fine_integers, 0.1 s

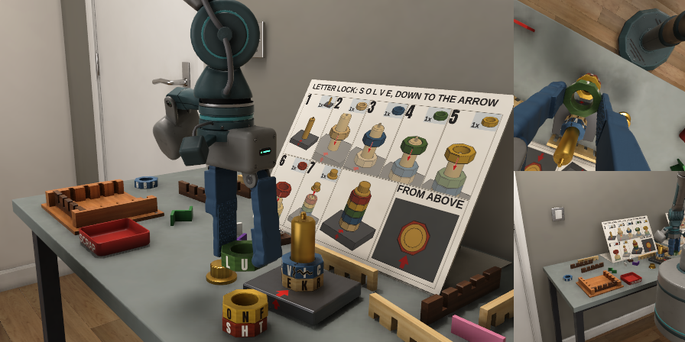R 499 -74 99, 0 0 -100, -59 81 0, 53. Base. Camera 421 -677 340, 18 95 -24, 98 -19 0
49939,-7393,9859,9761,-29811,43,5300,0,0,0

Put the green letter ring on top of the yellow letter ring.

49868,-7293,8829,9822,-29812,106,4410,6,24,-2
